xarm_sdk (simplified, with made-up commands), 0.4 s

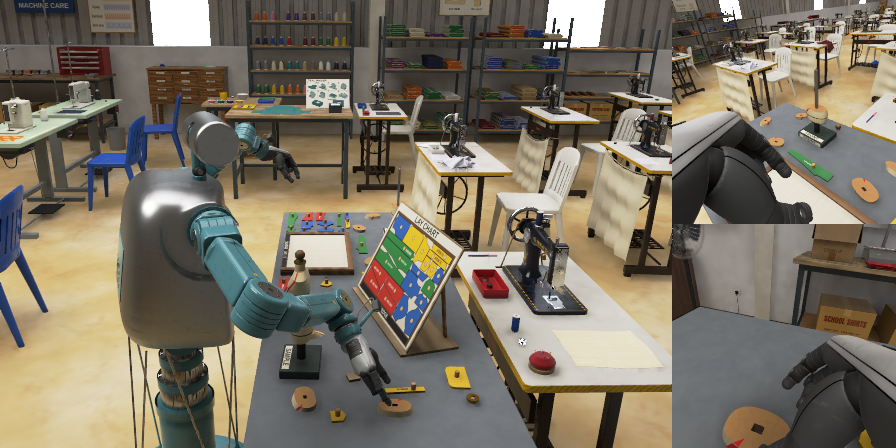R 389 -545 55, 52 -25 -82, -43 -90 1, 46, tips 15 5 125, 15 88 125, 6 43 74. L 455 320 330, 42 -38 -82, -70 -71 -4, 18, tips 15 -24 124, 15 -70 125, 7 -43 74. Base. Camera -153 -1568 854, 35 87 -33, 93 -37 1
right.set_servo_cartesian([389.1, -544.9, 54.8, 179.3, -35.1, -24.8])
right.set_gripper_position(405)
right.move_thumb(15.2, 5.2, 124.7)
right.move_index(15.3, 88.3, 125.3)
right.move_middle(6.2, 43.5, 74.1)
left.set_servo_cartesian([454.9, 319.6, 329.6, -177.3, -34.5, -46.3])
left.set_gripper_position(158)
left.move_thumb(15.4, -24.0, 123.9)
left.move_index(15.2, -70.2, 125.2)
left.move_middle(6.5, -43.5, 73.9)
base.move(0.0, 0.0, 0.0)

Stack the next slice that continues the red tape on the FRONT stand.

right.set_servo_cartesian([403.8, -552.3, 30.9, 179.3, -35.1, -25.3])
right.move_thumb(15.2, 4.8, 124.6)
right.move_index(15.4, 88.5, 125.3)
right.move_middle(6.2, 43.5, 73.5)
left.set_servo_cartesian([455.0, 319.5, 329.5, -177.3, -34.5, -46.3])
left.move_index(15.1, -70.1, 125.2)
left.move_middle(6.5, -43.6, 74.1)
base.move(0.0, 0.2, 0.0)
